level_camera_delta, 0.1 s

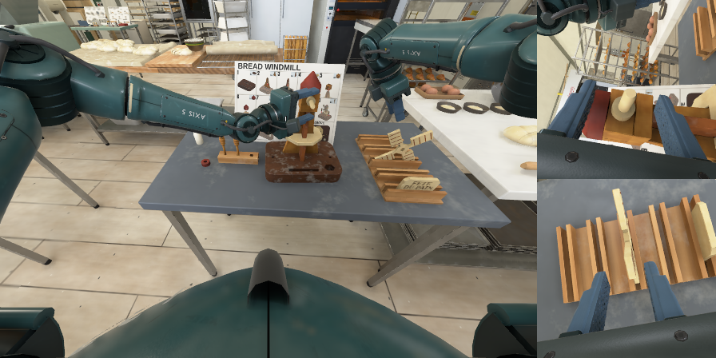R 375 243 504, 59 81 -3, -5 0 -100, 36. L 114 209 479, 82 0 57, -1 100 2, 60. Base. Head 0 46. Camera 448, 0 72 69, 100 0 0

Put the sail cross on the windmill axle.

R500508500 L496500497500500500500 B500500500 E500499
